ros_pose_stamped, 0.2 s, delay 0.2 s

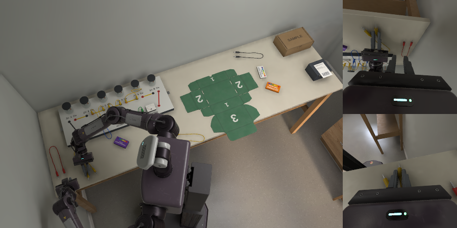R 541 -58 883, -30 71 -64, 92 39 0, 11. L 594 28 1013, 41 -49 -77, 83 55 9, 20. Base. Camera -32 342 2612, 7 -45 -89, -99 -15 0
right_pose: {position: {x: 0.5414, y: -0.0578, z: 0.8825}, orientation: {x: -0.501, y: -0.755, z: -0.235, w: 0.352}}
right_gripper: {position: 0.0109}
left_pose: {position: {x: 0.5937, y: 0.0280, z: 1.0134}, orientation: {x: 0.457, y: 0.822, z: -0.124, w: 0.317}}
left_gripper: {position: 0.0199}
base: {forward: 0.0000, left: 0.0000, turn_left: 0.000}

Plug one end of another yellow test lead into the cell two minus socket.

right_pose: {position: {x: 0.5400, y: -0.0592, z: 0.9781}, orientation: {x: -0.509, y: -0.750, z: -0.239, w: 0.348}}
right_gripper: {position: 0.0000}
left_pose: {position: {x: 0.5684, y: 0.0272, z: 1.0115}, orientation: {x: 0.705, y: 0.615, z: 0.078, w: 0.343}}
left_gripper: {position: 0.0269}
base: {forward: 0.0001, left: 0.0000, turn_left: 0.000}
